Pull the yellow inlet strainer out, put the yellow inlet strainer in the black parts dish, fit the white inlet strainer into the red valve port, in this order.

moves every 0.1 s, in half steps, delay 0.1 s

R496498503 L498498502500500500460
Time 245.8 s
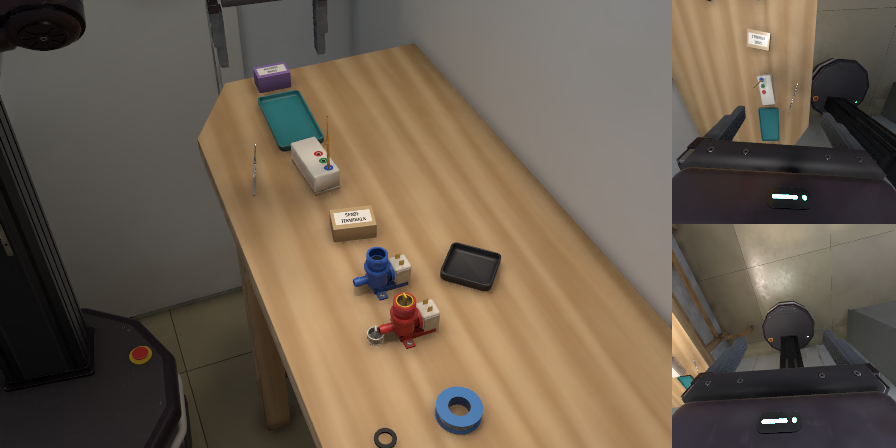C543 R374608376500600500403500477110e300541394 L478621457500600500403500477110e406538426

L505502491500500500460
L514506471500498500460
R498500500 L526510451500498500460
L537514431500498500460
L543516420500496498460
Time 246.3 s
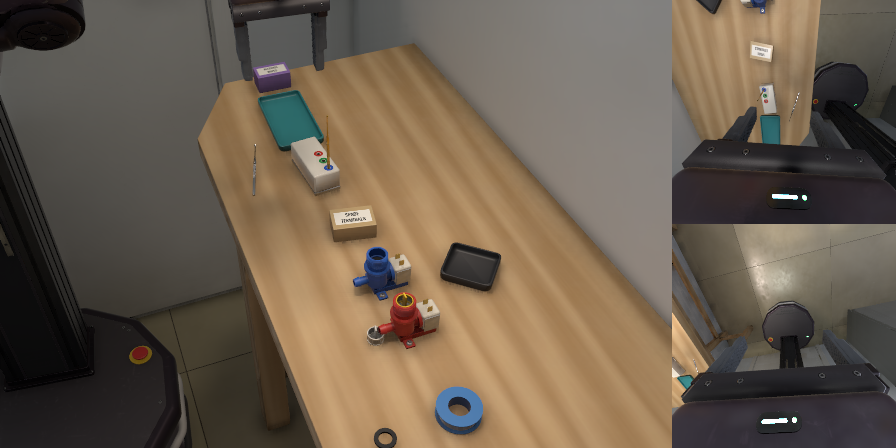C543 R374608377500600500403500477110e300541395 L483623448499600501403500476070e408538426

L545516418498496498460
L543516418498498498465
L545518418498498498500
L545518418500496500500
L545516418500496500500
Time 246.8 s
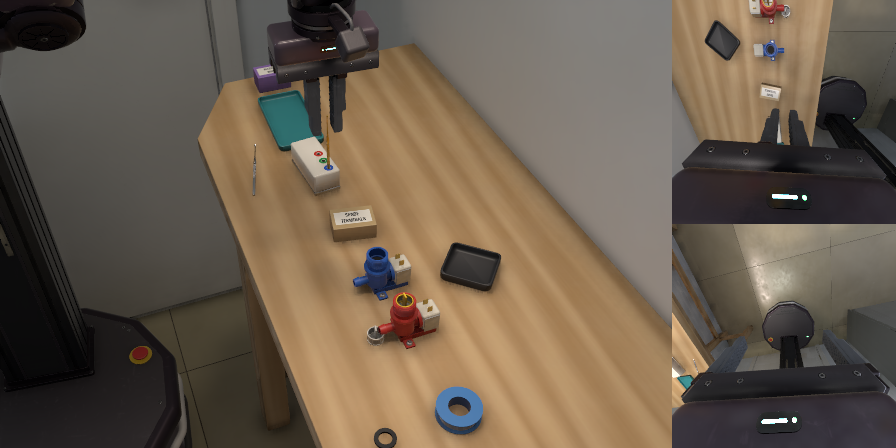C543 R374608376500600500403500477110e300541394 L496628425500600500404500473014e418539425

L547516417498496498500
L545518418498496498500
L545522419e559520502
L544530422500498498500e564524506
L539542429498496498500e561530502
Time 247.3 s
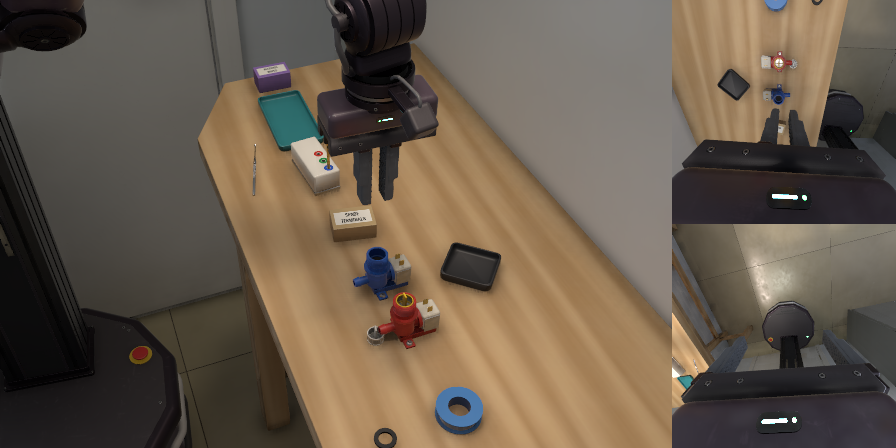C543 R374608376500600500403500477110e300541394 L511636399499600501405500470014e437545425

L535554440498496498500e557540489
L524556460500496498500
L509548482
L501528496
L498508502
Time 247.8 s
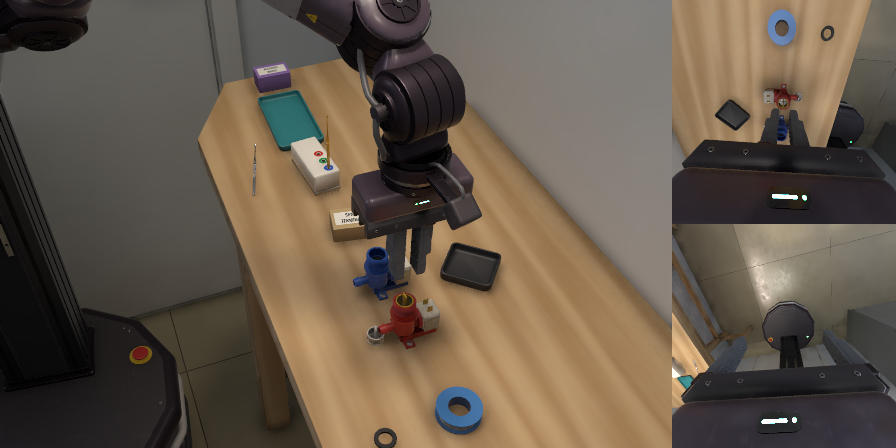C543 R374608376500600500403500477110e300541394 L517649389500600500406500467014e446553422

hold
hold
hold
hold
L496498503
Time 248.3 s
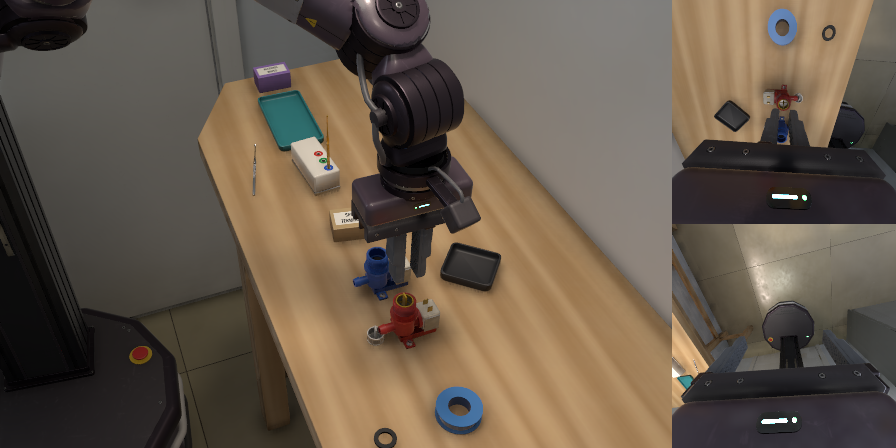C543 R374608376500600500403500477110e300541394 L517649389500600500406500467014e446553421

L494496503
hold
hold
hold
L497518505
L497540509
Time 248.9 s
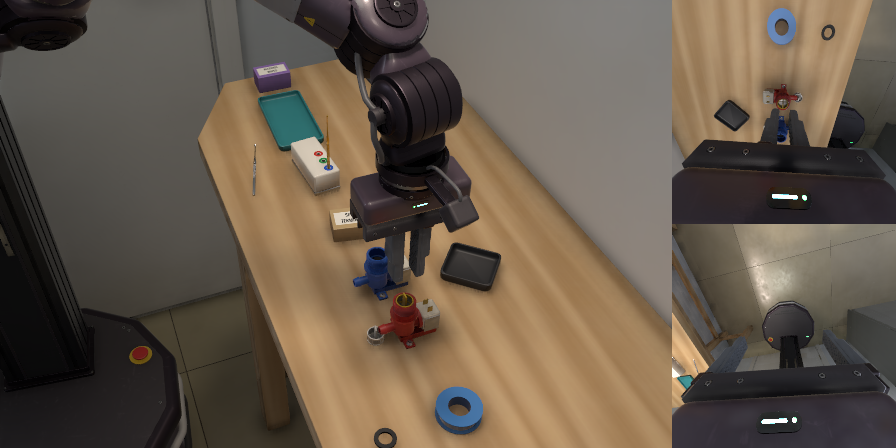C543 R374608376500600500403500477110e300541394 L517649389500600500405500467014e446553421

L499544508
L499538504
L496526503
L497516505
hold
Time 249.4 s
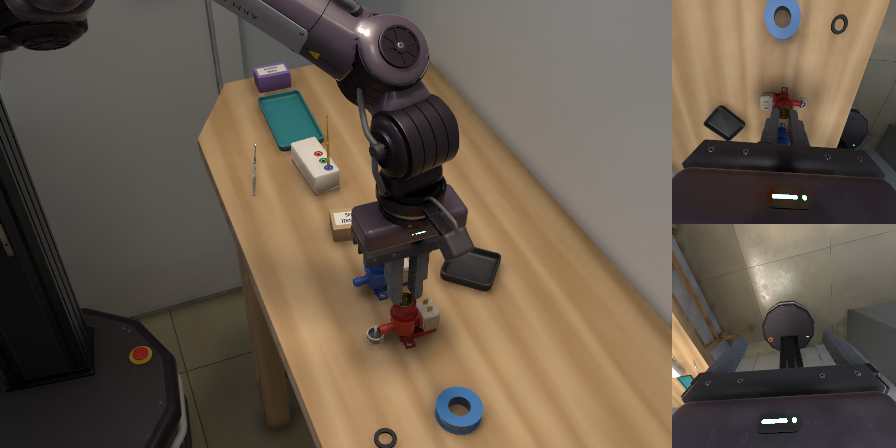C543 R374608376500600500403500477110e300541394 L517659390500600500405500467014e447557419

hold
hold
L498502500
L498504500
hold
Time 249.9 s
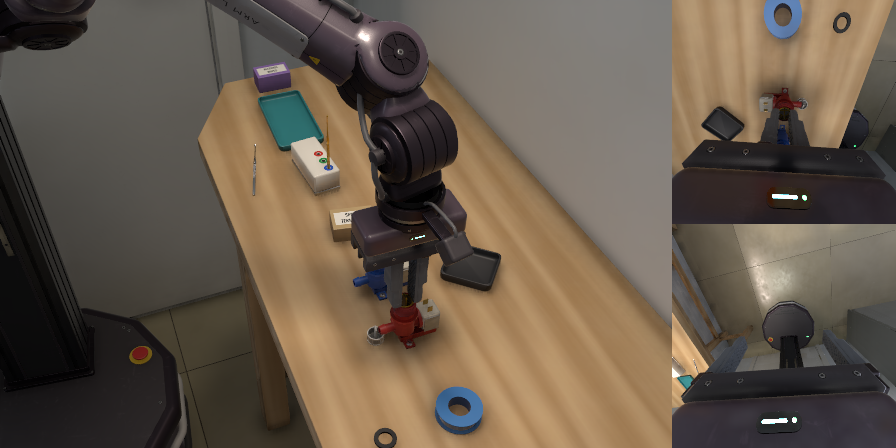C543 R374608376500600500403500477110e300541394 L517661391500600500405500467014e448557418

hold
L496502503500498500486
hold
L496502501500500500500
hold
hold
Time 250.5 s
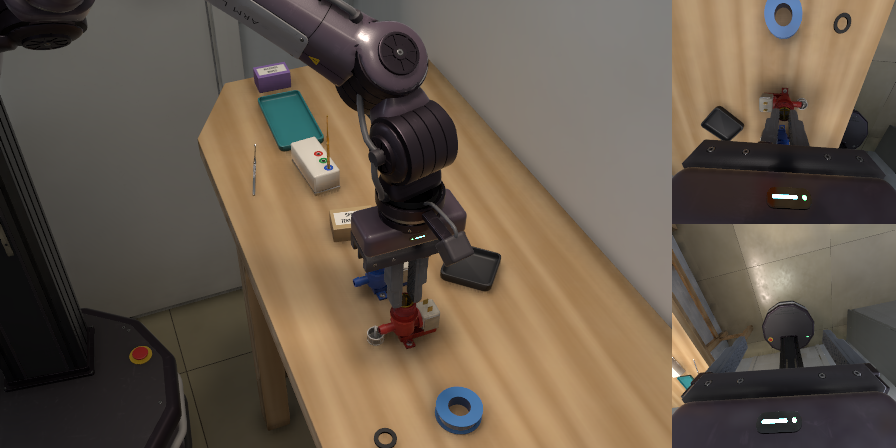C543 R374608376500600500403500477110e300541394 L517661391500600500406500467002e448557418

L496502503
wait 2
L496492503
L496480503500502500500
L499464506500510500500
L504454510500518500500
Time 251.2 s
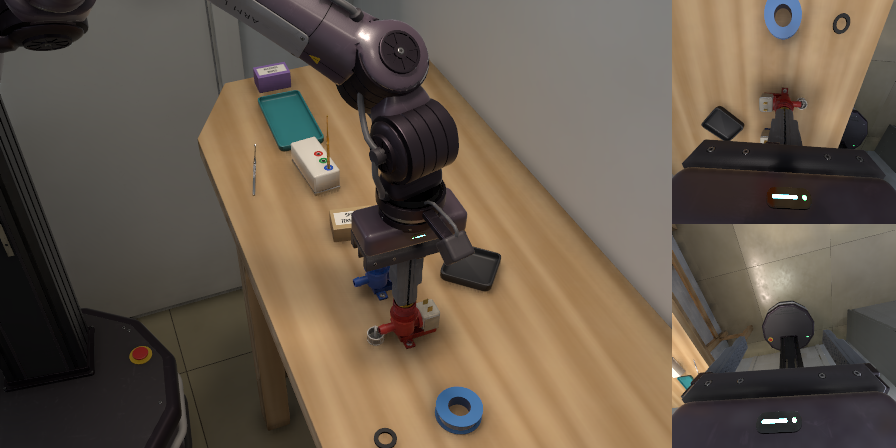C543 R374608376500600500403500477110e300541394 L517660391500600500406500467001e447557419

L516462524500526500500
L528478534500532500500
L537490539500534500500
L537496540500534500500
L537498540500534500500
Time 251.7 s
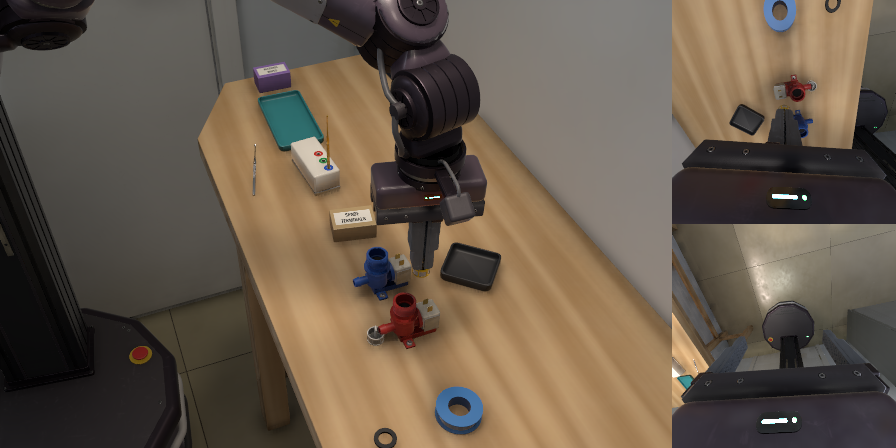C543 R374608377500600500403500477110e300541394 L523652397500600500400500492001e450556422

L535498541500534498500
L535498543500534498500
L535498543500534500500
L535502541500534500500
L535510539500534500500
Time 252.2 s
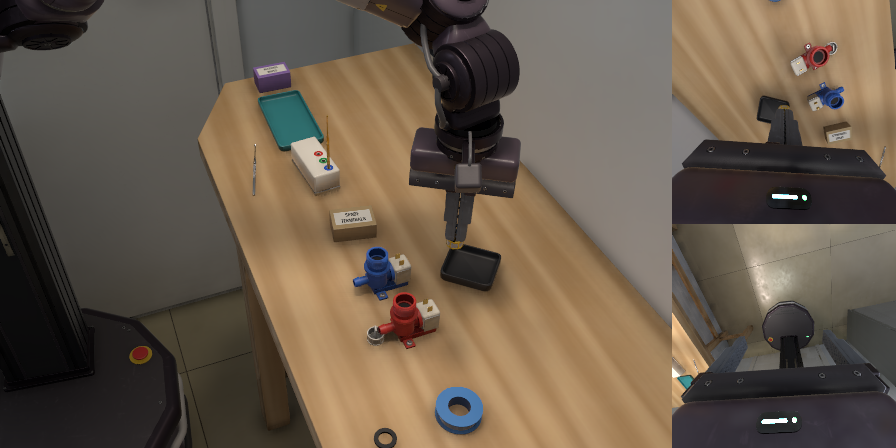C543 R374608376500600500403500477110e300541394 L535652409500600500404500529001e460562427

L525526528500534498500
L513540518500534498500
L504542510500530500500
L501536504500524500500
L498520500500514498500
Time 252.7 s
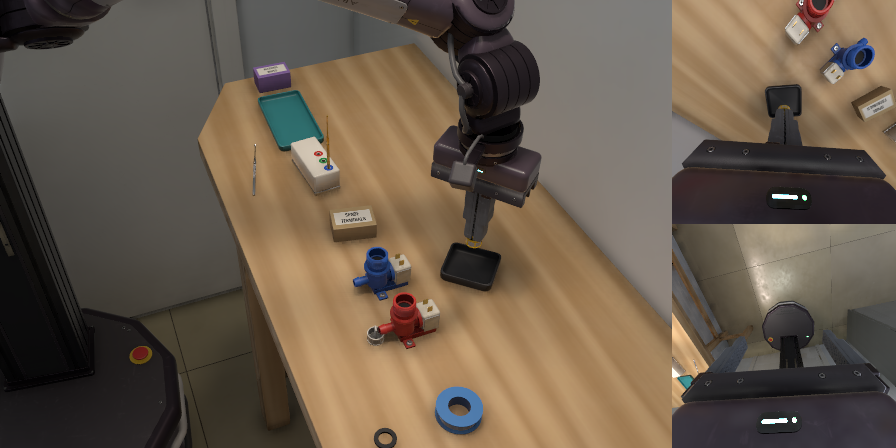C543 R374608376500600500403500477110e300541394 L540660415500600500416500555001e464569427

hold
hold
hold
L496512503
L496526503
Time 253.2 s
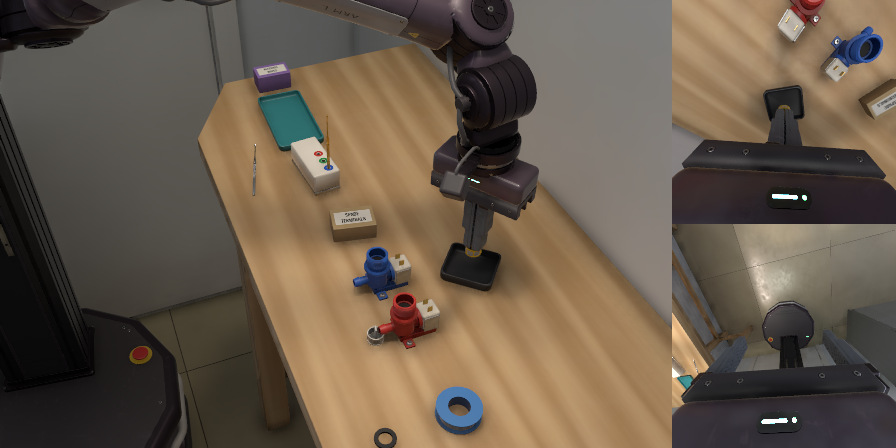C543 R374608376500600500403500477110e300541394 L540663415501600500420501560001e465571425

L498530502
L498526500
L496518501
L496510503
L496504503498500500500
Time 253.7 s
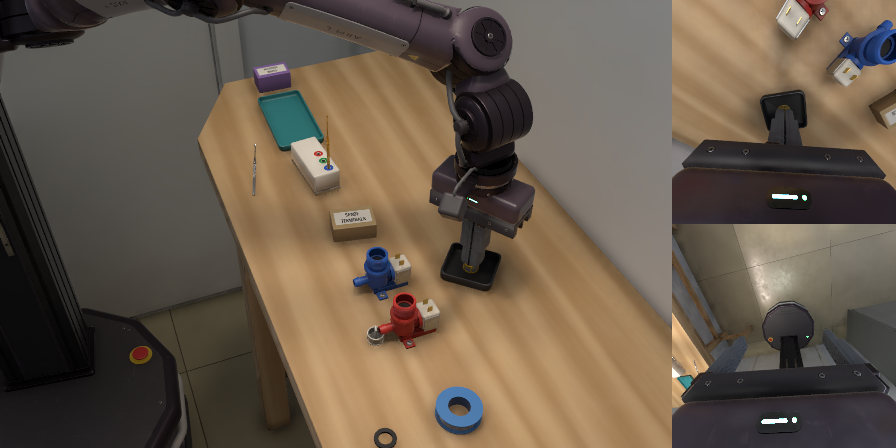C543 R374608376500600500403500477110e300541394 L540671415501600500420500560001e466575424

hold
hold
hold
L498498500500500500525
hold
